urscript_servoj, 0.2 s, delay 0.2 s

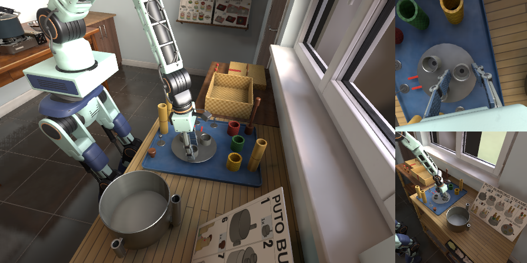R joints 13 47 -6 107 30 17 -47, 537 -134 47, 20 2 -98, 6 -100 -1, 63. Torso joints 404. Base. Camera 634 -643 586, -12 75 -66, 98 20 6
servoj([0.2222, 0.8209, -0.0981, 1.8668, 0.5216, 0.3005, -0.8265])
rq_move(139)
set_torso([0.404])
set_base([0.000, 0.000, 0.0000])

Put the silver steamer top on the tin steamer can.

servoj([0.2221, 0.8195, -0.0984, 1.8673, 0.5211, 0.3014, -0.8259])
rq_move(219)
